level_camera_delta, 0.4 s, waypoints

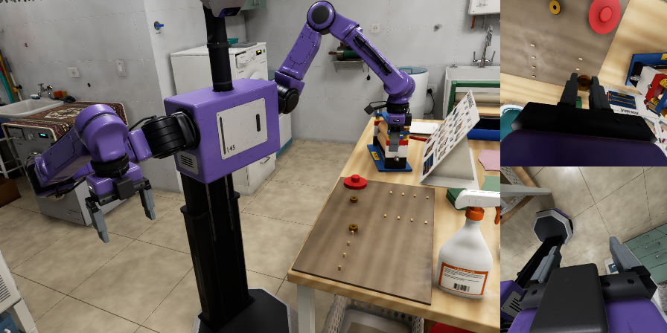R -293 392 617, 0 100 0, -72 0 -69, 94. L 452 473 1111, 0 100 0, 35 0 94, 24. Base. Camera 661, -4 42 91, 100 9 0

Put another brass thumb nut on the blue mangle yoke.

R500500501 L540476594499450500492 B500500500
